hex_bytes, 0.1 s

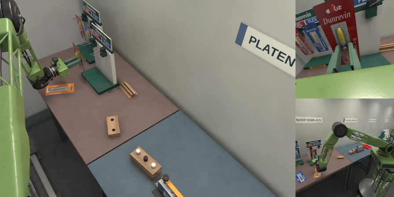R -372 865 1141, 79 -7 61, 61 0 -79, 21. Base. Camera 1844, 1 72 70, 100 -1 0

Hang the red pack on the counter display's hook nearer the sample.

8027FE834800800800CEC800800800
